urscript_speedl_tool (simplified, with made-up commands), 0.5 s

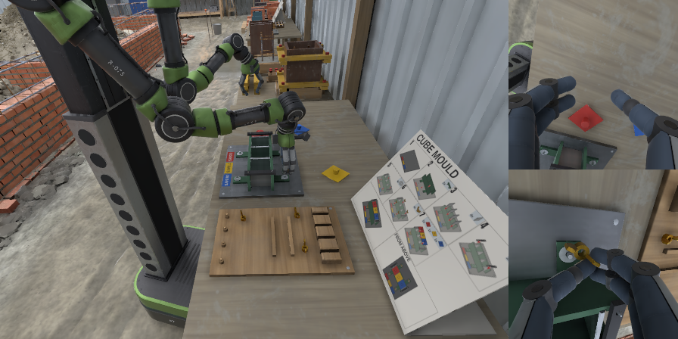R 83 580 756, 2 95 -33, 19 -32 -93, 0, tips 0 -6 144, 12 6 147, -12 2 144. L -40 488 1289, 0 100 0, 97 0 25, 39, tips 0 29 145, 12 -27 147, -12 -28 147. Base. Camera 1500, -3 60 80, 100 6 0

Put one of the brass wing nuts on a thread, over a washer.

right: speedl(in_tool([-0.018, -0.018, 0.019, 0.00, 0.00, -0.01]), a=5)
right: rq_move(255)
right: set_thumb([0.000, -0.002, -0.001])
right: set_index([0.000, -0.002, -0.002])
right: set_middle([0.000, 0.000, 0.000])
left: speedl(in_tool([0.000, 0.000, 0.000, 0.00, 0.00, 0.00]), a=5)
left: rq_move(176)
left: set_thumb([0.000, 0.000, 0.000])
left: set_index([0.000, 0.000, 0.000])
left: set_middle([0.000, 0.000, 0.000])
set_base([0.000, 0.000, 0.000])
